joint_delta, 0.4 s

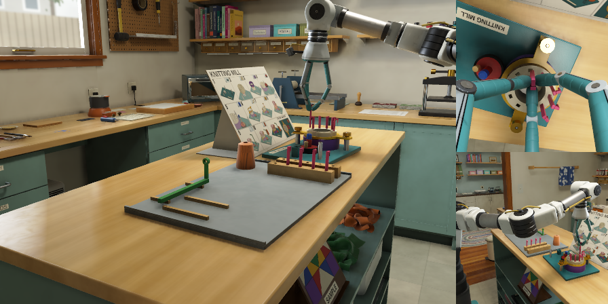R joints 104 71 -79 69 -97 104 -69, 564 -557 145, 6 -3 -100, -41 -91 0, 3, tips 0 -7 199, 8 5 199, -6 4 199. Torso joints 279. Camera 278 780 311, 39 -89 -23, -92 -40 -1

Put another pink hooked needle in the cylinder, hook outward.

R492497500489509497495497t500506498i492495497m507495497
